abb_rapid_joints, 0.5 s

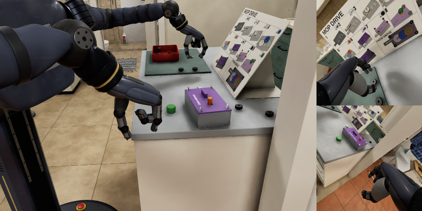R joints 99 54 -95 127 77 -56 32, 451 -107 1006, 0 0 -100, 69 72 0, 27, tips 15 17 124, 15 75 125, 6 43 74, -10 41 66, -21 39 59. L joints 118 110 -111 111 64 -66 33, 398 582 970, 0 0 -100, -89 -46 0, 40, tips 15 -19 124, 24 -74 125, 6 -74 125, -10 -40 66, -21 -39 59. Torso joints 675. Base. Camera 656 -509 1286, -34 83 -45, 93 36 -4
T_ROB_R: MoveAbsJ [99.4,54.4,-95.4,127.0,76.9,-55.8,32.1], vmax, fine, tool0;
T_ROB_R: g_MoveTo 26.8;
T_ROB_R: Set_thumb [15.3,17.5,124.4];
T_ROB_R: Set_index [15.2,75.4,125.2];
T_ROB_R: Set_middle [6.5,43.1,73.7];
T_ROB_R: Set_ring [-9.8,40.6,65.6];
T_ROB_R: Set_little [-21.5,39.3,59.4];
T_ROB_L: MoveAbsJ [117.5,109.5,-111.2,111.0,64.3,-66.1,33.2], vmax, fine, tool0;
T_ROB_L: g_MoveTo 40.1;
T_ROB_L: Set_thumb [15.2,-19.2,124.5];
T_ROB_L: Set_index [23.7,-74.5,125.4];
T_ROB_L: Set_middle [6.4,-74.1,125.0];
T_ROB_L: Set_ring [-9.8,-40.4,65.9];
T_ROB_L: Set_little [-21.3,-38.8,59.4];
Set_torso [674.6];
Set_base [0.0,0.0,0.0];

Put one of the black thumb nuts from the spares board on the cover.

T_ROB_R: MoveAbsJ [99.4,54.3,-95.4,127.0,76.9,-55.9,32.2], vmax, fine, tool0;
T_ROB_R: g_MoveTo 26.6;
T_ROB_R: Set_thumb [15.2,17.6,124.4];
T_ROB_R: Set_index [15.2,75.2,125.2];
T_ROB_R: Set_middle [6.5,43.4,73.5];
T_ROB_R: Set_little [-21.1,38.5,58.9];
T_ROB_L: MoveAbsJ [117.2,111.4,-116.9,106.9,62.8,-58.5,30.1], vmax, fine, tool0;
T_ROB_L: g_MoveTo 40.0;
T_ROB_L: Set_thumb [15.3,-19.1,124.0];
T_ROB_L: Set_index [24.1,-74.5,125.3];
T_ROB_L: Set_middle [6.4,-74.2,125.0];
T_ROB_L: Set_ring [-9.8,-40.6,65.3];
T_ROB_L: Set_little [-20.7,-38.9,58.9];
